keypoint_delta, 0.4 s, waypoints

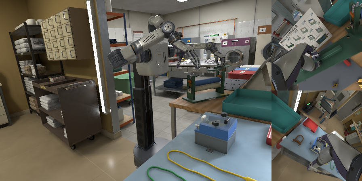R 271 120 886, 0 100 0, 74 0 -67, 96, tips 15 -12 123, 21 106 124, 4 106 125, -13 107 122, -28 104 102. L 799 239 1592, 0 100 -1, -61 1 79, 9, tips 15 -35 124, 24 -59 126, 6 -59 125, -10 -42 56, -22 -42 51. Base. Camera 444, -2 26 97, 100 8 0

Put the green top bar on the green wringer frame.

R500500500t500500500 L430441415504499492490500504t508453469i493529485m499524485r500500500l501501500 B500500500
